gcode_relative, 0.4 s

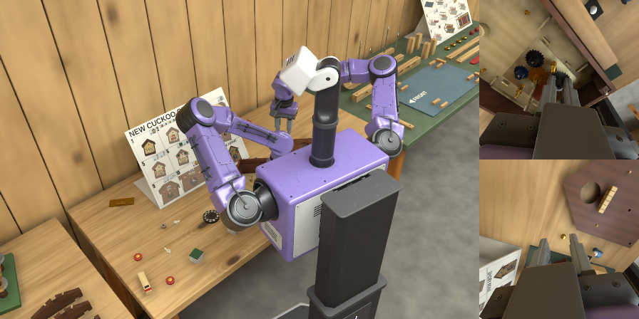R 495 -179 967, 0 0 -100, -74 -67 0, 34. L 293 -29 893, 0 0 -100, -67 -74 0, 14. Base. Camera -691 637 2031, 68 -35 -64, -50 -87 -5

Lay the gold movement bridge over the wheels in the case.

T2 G91 G1 X0.0 Y0.0 Z14.1 A0.0 B0.0 C0.0 S26.2
